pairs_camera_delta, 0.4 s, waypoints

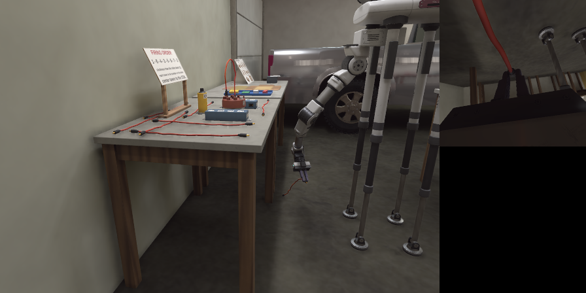R 561 219 1828, 11 86 -51, 99 -6 11, 14. Base. Camera 1102, -3 -95 -31

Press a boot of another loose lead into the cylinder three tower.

position x=-1 y=-46 z=-15 rotation rx=+0.1 ry=+0.0 rz=+0.0 grip=-14 | base forward=+0 left=+0 turn_left=+0.0
